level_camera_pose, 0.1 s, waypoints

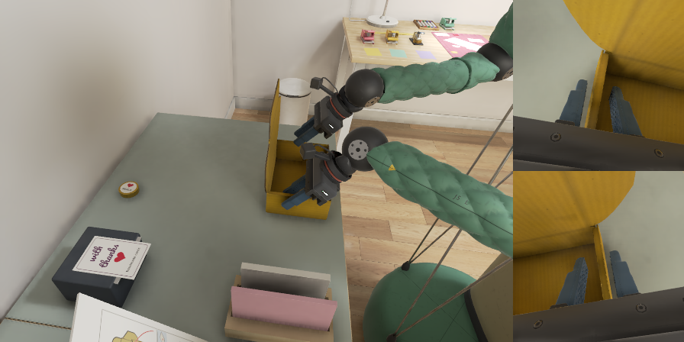R 127 494 715, -65 76 10, 13 -2 99, 30. L 85 525 513, -65 76 8, 14 1 99, 30. Base. Camera 1328, 1 65 76, 100 -2 0
R532624429435576510513498599030 L521631378435576508514501599030 B500500500

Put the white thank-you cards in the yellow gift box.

R534614430436577505504496600030 L525622377435576508513501599030
